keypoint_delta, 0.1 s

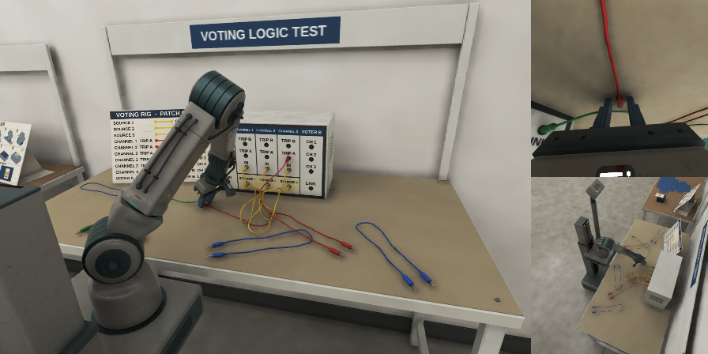R -236 529 1052, -39 86 32, -64 0 -77, 27. Base. Camera 544, -2 39 92, 100 4 0

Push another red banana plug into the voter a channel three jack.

R500504501500500498500500498 B500500500
